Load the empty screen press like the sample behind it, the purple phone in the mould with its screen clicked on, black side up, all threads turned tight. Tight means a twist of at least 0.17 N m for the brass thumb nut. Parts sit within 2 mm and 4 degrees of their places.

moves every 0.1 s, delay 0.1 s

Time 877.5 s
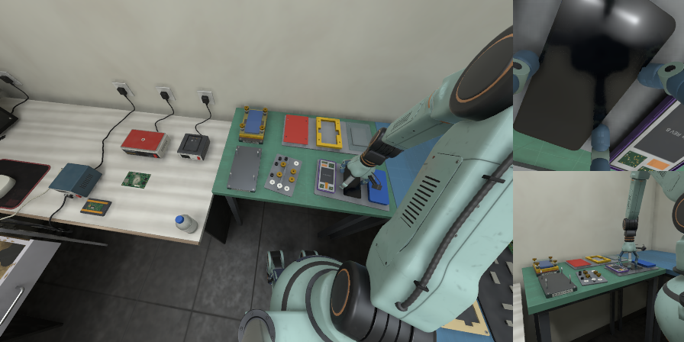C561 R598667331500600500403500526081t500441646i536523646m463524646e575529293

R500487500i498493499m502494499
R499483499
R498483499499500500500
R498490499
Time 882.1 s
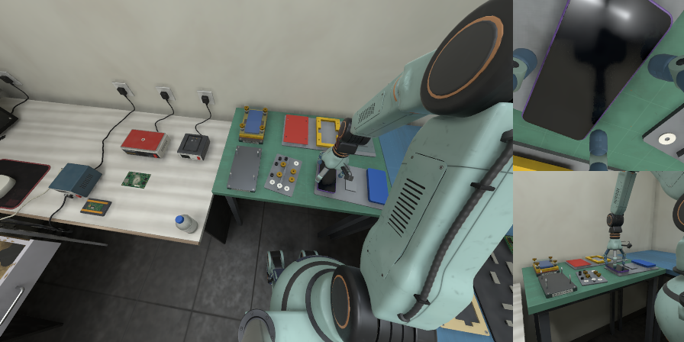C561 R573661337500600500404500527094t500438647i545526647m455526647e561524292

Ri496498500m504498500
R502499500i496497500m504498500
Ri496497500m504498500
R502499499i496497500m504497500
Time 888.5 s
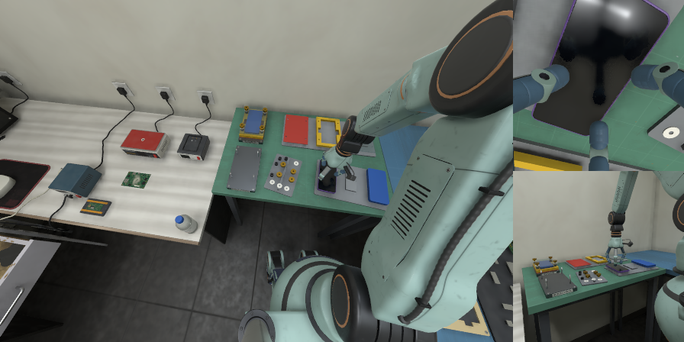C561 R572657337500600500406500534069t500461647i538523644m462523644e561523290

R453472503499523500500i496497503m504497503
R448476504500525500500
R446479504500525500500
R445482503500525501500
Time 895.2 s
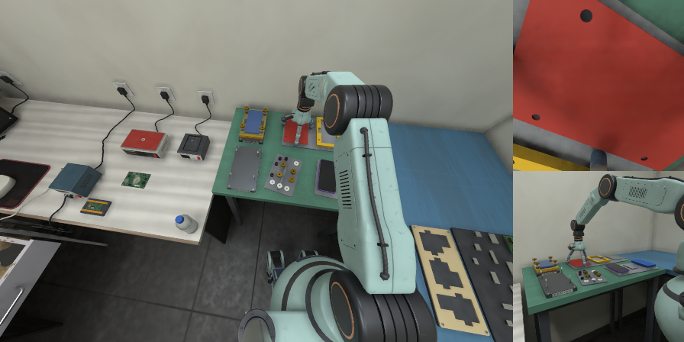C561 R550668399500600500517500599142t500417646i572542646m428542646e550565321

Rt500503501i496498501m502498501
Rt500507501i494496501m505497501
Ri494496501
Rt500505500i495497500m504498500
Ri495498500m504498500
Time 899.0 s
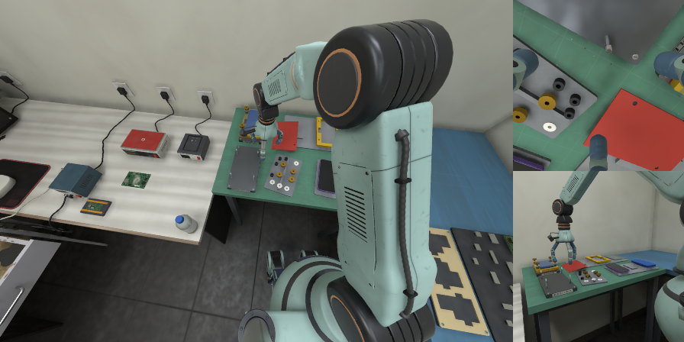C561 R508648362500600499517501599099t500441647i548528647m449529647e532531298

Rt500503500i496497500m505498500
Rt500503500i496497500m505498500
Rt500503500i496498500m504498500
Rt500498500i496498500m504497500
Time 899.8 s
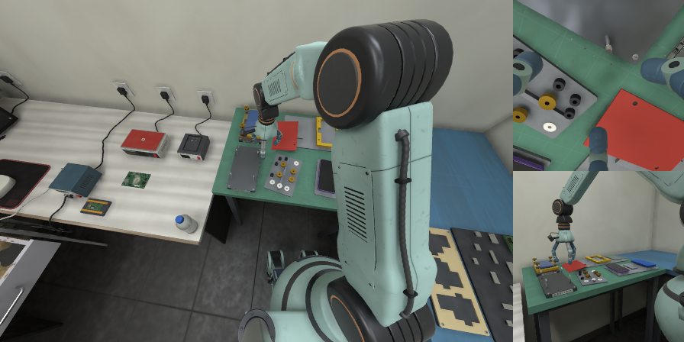C561 R508648362500600499517501599084t500443647i539523647m459523647e532531298

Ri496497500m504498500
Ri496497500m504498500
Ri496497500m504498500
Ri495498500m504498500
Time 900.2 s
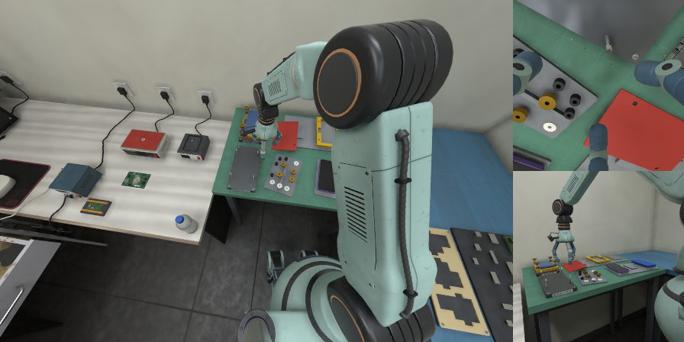C561 R508648362500600499517501599078t500443647i535520647m463521647e532531298

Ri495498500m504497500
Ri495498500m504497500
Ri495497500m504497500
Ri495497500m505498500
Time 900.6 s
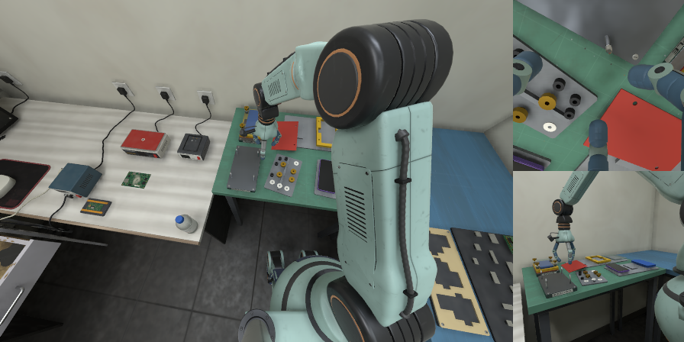C561 R508648362500600499517501599070t500443647i530518647m467518647e532531298

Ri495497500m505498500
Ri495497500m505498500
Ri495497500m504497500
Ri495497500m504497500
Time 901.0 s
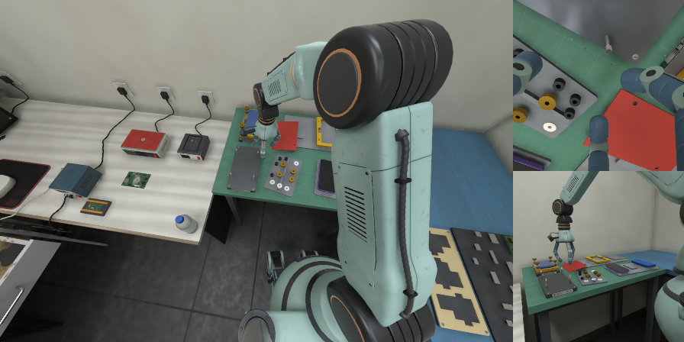C561 R508648362500600499517501599062t500443647i524514647m473516647e532531298

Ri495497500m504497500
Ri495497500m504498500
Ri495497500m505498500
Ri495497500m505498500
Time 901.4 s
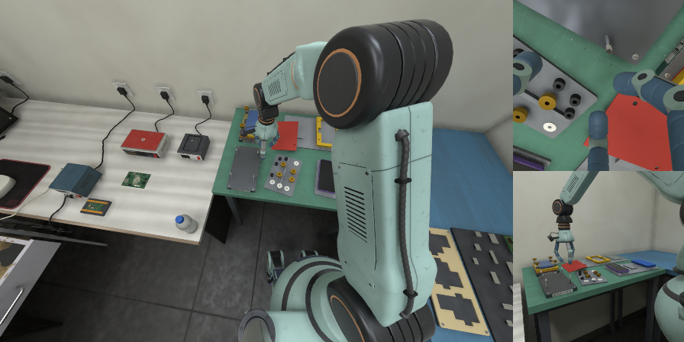C561 R508648362500600499517501599053t500443647i518511647m478513647e532531298

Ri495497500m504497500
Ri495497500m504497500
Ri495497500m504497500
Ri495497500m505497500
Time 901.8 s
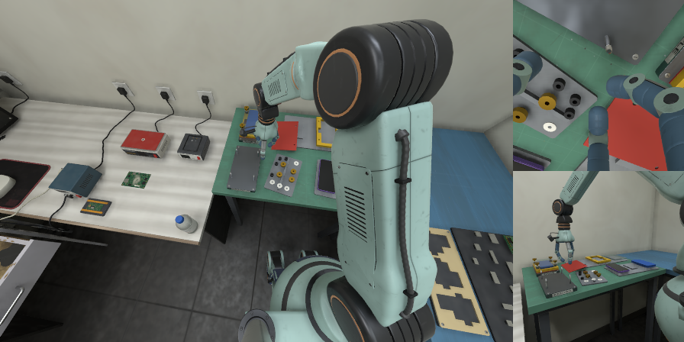C561 R508648362500600499517501599045t500443647i512507647m483510647e532531298

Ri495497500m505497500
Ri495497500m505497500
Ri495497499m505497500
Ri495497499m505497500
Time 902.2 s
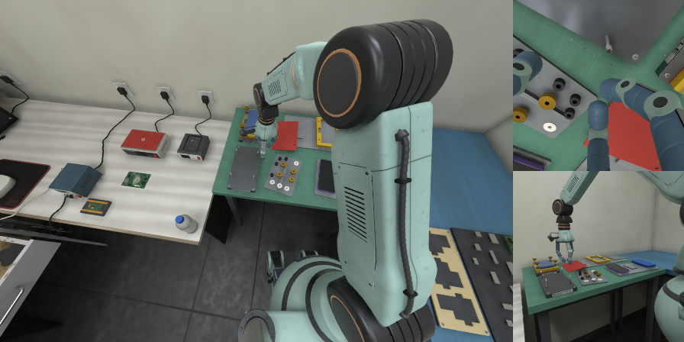C561 R508648362500600499517501599037t500443647i507504647m488507647e532531298

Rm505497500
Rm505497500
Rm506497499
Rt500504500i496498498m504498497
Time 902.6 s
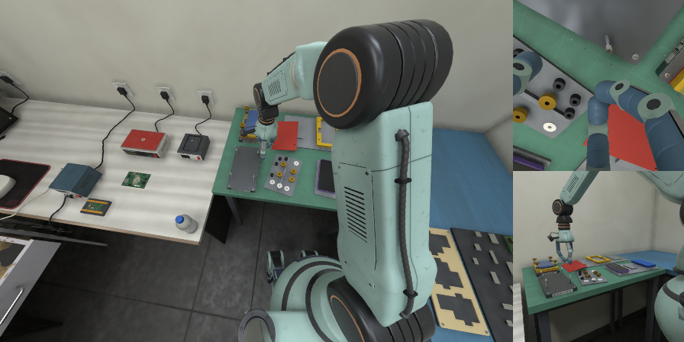C561 R508648362500600499517501599032t500443647i505502647m492504648e532531298

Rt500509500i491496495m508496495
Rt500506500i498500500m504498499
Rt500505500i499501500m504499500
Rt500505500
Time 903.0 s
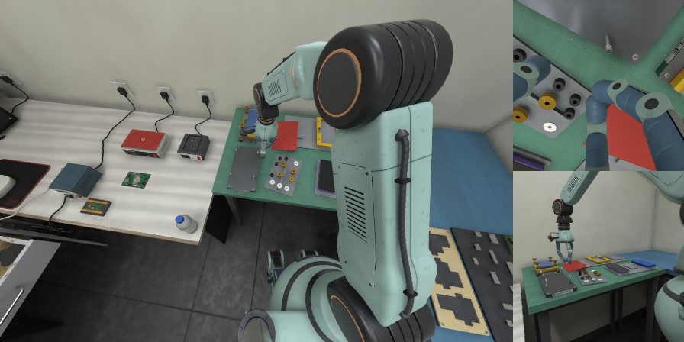C561 R508648362500600499517501599027t500449647i505501647m493503648e532531298

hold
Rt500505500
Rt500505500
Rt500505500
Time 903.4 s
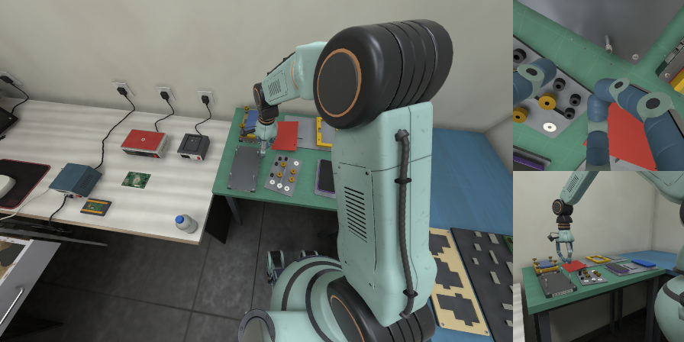C561 R508648362500600499517501599023t500455647i506501647m493503648e532531298

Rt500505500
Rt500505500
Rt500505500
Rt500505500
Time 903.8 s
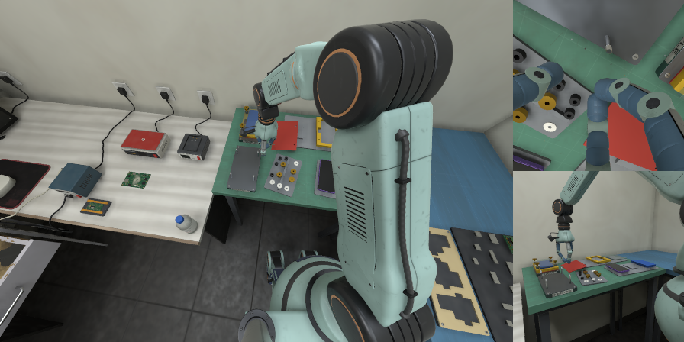C561 R508648362500600499517501599019t500461647i506501647m493503648e532531298

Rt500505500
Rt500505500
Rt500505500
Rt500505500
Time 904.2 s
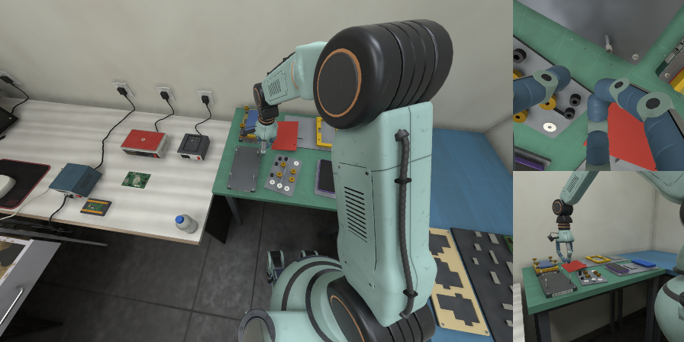C561 R508648362500600499517501599015t500467647i506501647m493503648e532531298

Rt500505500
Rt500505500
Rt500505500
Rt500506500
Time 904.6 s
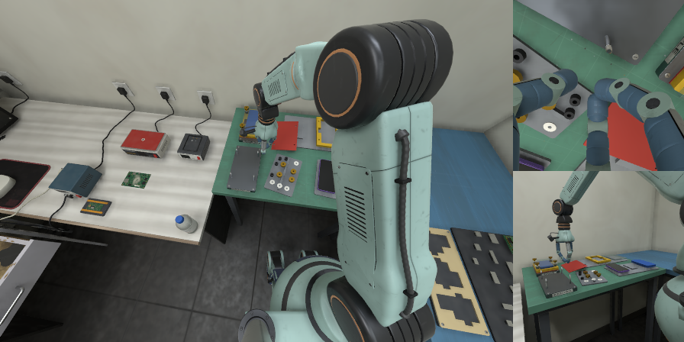C561 R508648362500600499517501599011t500474647i506501647m493503648e532531298

Rt500506500
Rt500508500i501503500m499501499
R501497501t500494500i518513499m482511499
R503493503t500480500i527518499m473517499
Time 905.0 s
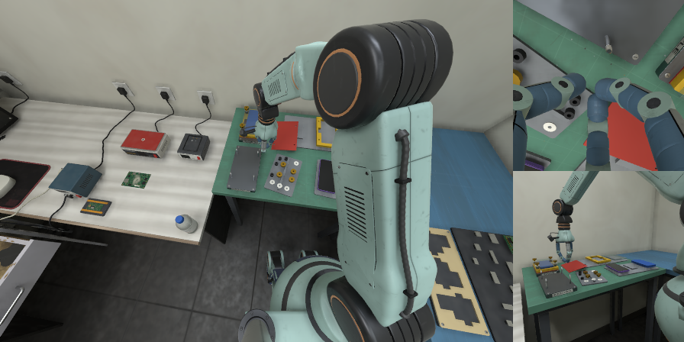C561 R508648362500600499517501599007t500481647i507502647m493504648e532531298

R505492505500500499500t500468500i537522499m464521499
R506495506t500463500i538522500m463522500
R507497508t500462499i537522499m463521499
R508499508500500499500t500466499i530518499m469518499
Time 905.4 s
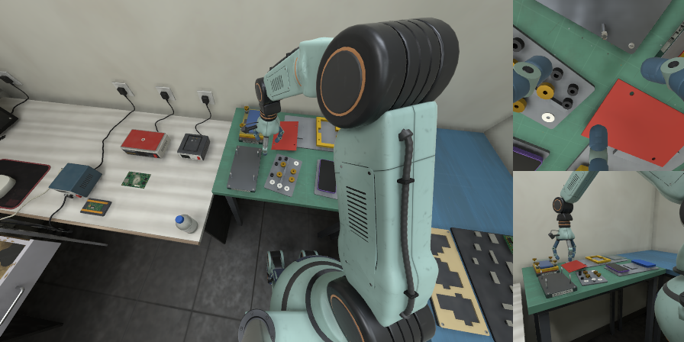C561 R510645364501600499517500599092t500444648i546527648m454526648e533531298

R508500508i520512498m479512498
R508500509500500499500t500491499m490506498
R508500509500501499500t500498499
R508501508500501499500
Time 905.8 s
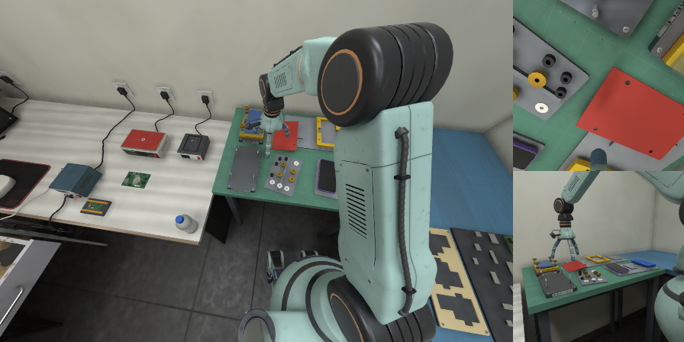C561 R514645368502600499517500599142t500417647i571542646m428541646e534533299

R507502508500500499500
R507503508500500499500
R508502508500500499500
R508502508500500499500
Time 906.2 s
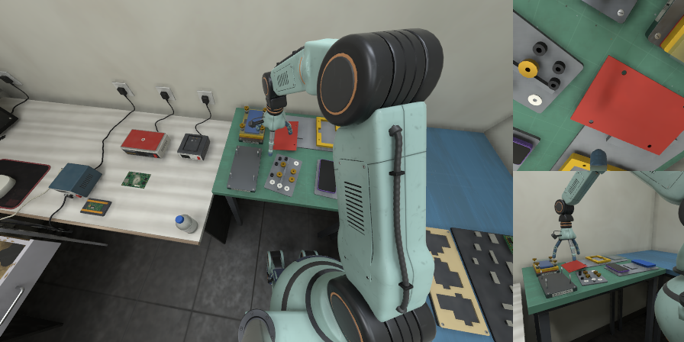C561 R518646372504600499517500599142t500417646i572542646m428542646e535535302

R508503508500500499500
R507503508500500499500
R507503508500500499500
R508503508500500499500
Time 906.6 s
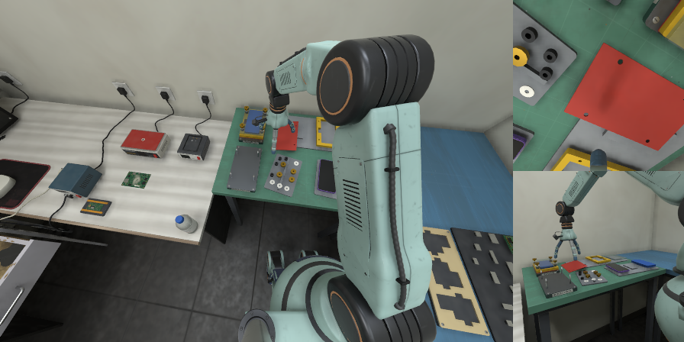C561 R521647376505600499517500599142t500417646i572542646m428542646e536538304

R508503508
R508503508500501499500
R507503508
R507504508500500499500
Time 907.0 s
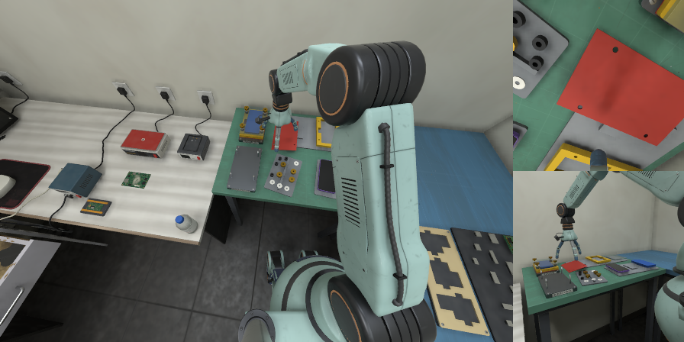C561 R524649379506600498518501598142t500417646i572542646m428542646e537540307

R507504508
R507504508500500499500
R507504508
R508505507500500499500
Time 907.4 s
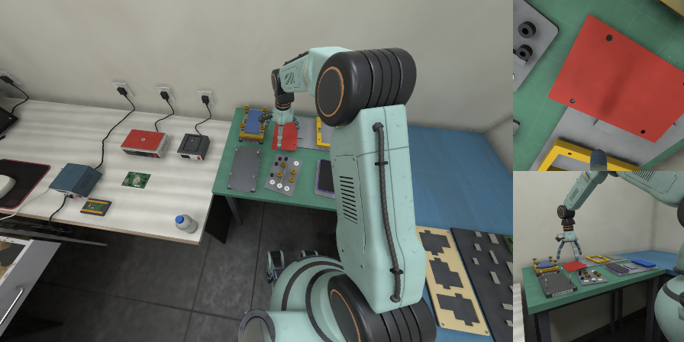C561 R527650382507600498518500598142t500417646i572542646m428542646e538543309

R507504507500500499500
R507505507500500499500
R507505507500500499500
R507505508500500499500
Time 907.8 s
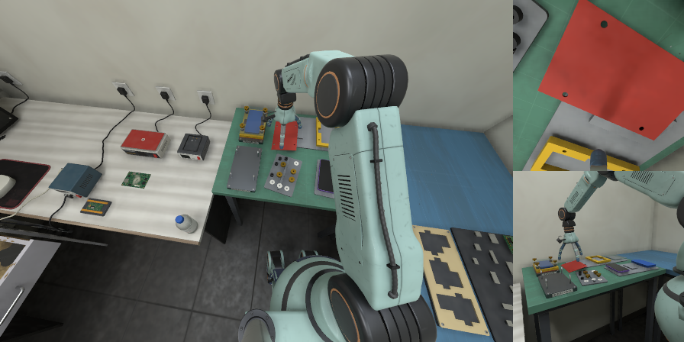C561 R530653385508600498518501598142t500417646i572542646m428542646e539546311

R507506507500500499500
R506507506500500499500
R505507506
R504508505500500499500
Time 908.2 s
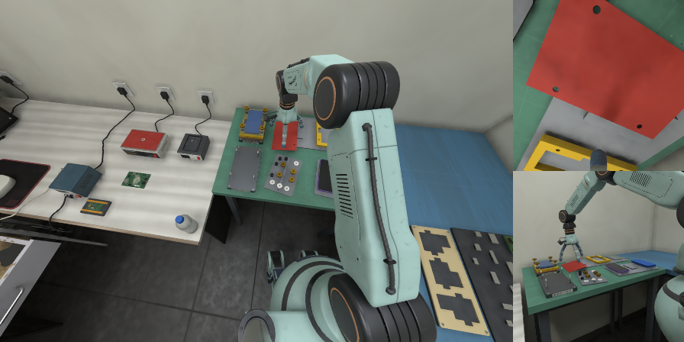C561 R534656388510599498518500598142t500417646i572542646m428542646e540551314

R503506503
hold
hold
R499509500
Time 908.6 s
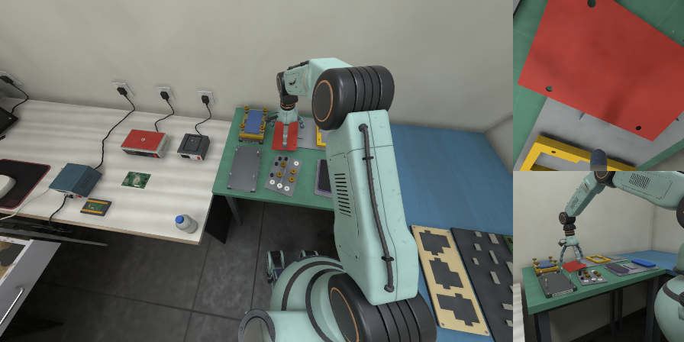C561 R534657389510599498518500598142t500417646i572542646m428542646e540552315

R499518501
R500520501
R501516501
R502513500
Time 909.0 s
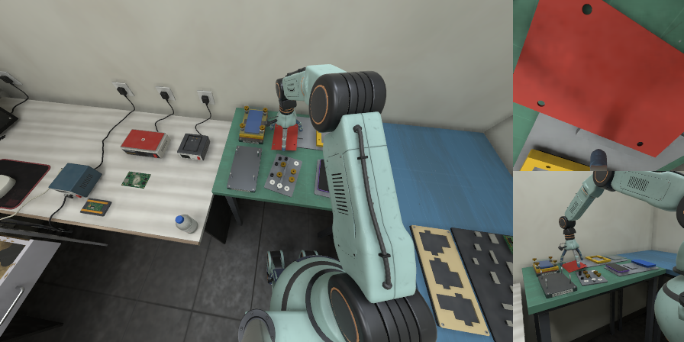C561 R534665389511599498518500598142t500417646i572542646m428542646e539556317

R503509501
R505505503
R507502504
R508500504
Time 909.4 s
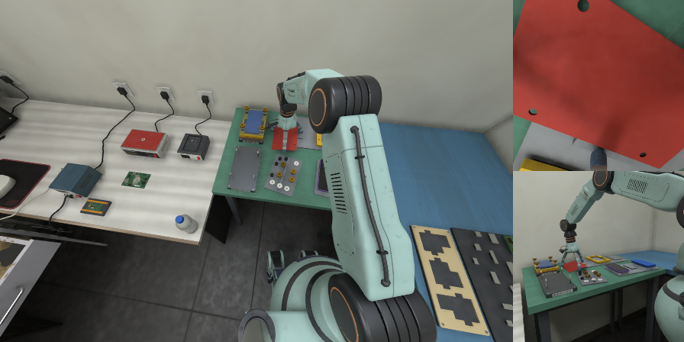C561 R536667391510599498518500598142t500416646i572542646m428542646e540559318

R508499504
R508499504
R508500505
R508500505
